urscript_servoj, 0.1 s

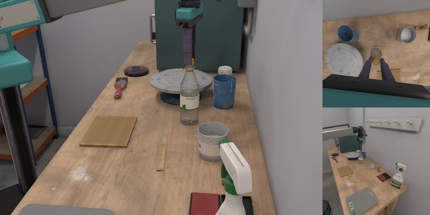R joints -43 103 334 0 -102 -168, 657 572 229, 0 0 -100, 52 -86 0, 31. Torso joints 672. Camera 1464 -141 572, -73 53 -43, 60 80 -3
servoj([-0.7555, 1.7894, 0.334, -0.0002, -1.7879, -2.9281])
rq_move(194)
set_torso([0.672])

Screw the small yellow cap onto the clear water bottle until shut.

rq_move(255)
